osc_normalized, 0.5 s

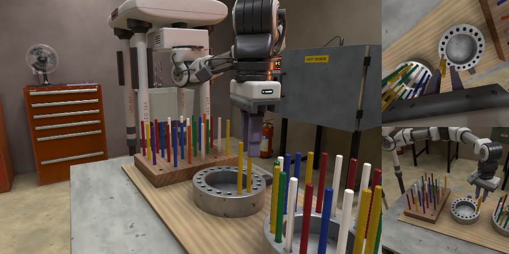R 844 -181 142, 0 -1 -100, -95 31 0, 22. Base. Camera 1190 -480 289, -86 45 -23, 46 89 -2

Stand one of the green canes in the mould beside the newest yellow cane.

[-0.082, 0.021, 0.355, 0.001, -0.003, 0.014, 0.59, 0.000, 0.000, 0.000]
